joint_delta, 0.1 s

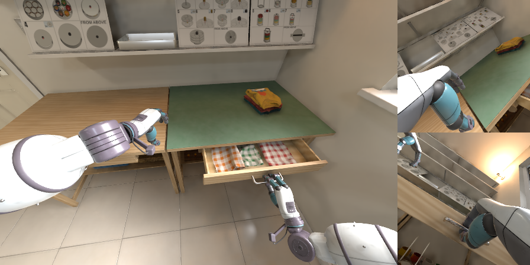R joints 36 75 -77 116 89 86 -41, 471 -384 700, 92 -1 -38, 38 -1 92, 0, tips 20 52 152, 29 64 154, 6 61 152. L joints 86 56 -65 137 21 -65 62, 652 89 924, 38 -14 -91, -86 31 -41, 79, tips 21 -9 153, 30 -107 155, 6 -108 154. Torso joints 372. Base. Head -9 46. Camera 235 -12 1323, 69 -10 -72, -15 -99 0

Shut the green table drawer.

R525487510482514475506500t504518493i500486494m500499499 L500500500499500501500501t500500500i500500500m500500500 B500500500 E499500
